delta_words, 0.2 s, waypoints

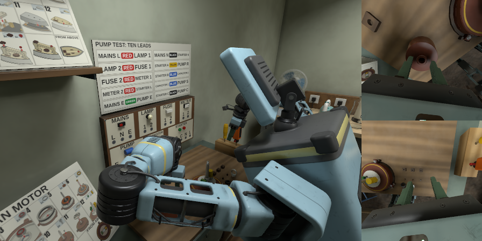R 273 435 985, -22 97 12, 45 0 89, 46. L -37 532 646, 1 100 0, 98 -1 -21, 45. Base. Camera 651, 0 33 94, 100 -1 0

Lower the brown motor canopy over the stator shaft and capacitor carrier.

L down 12 near 1
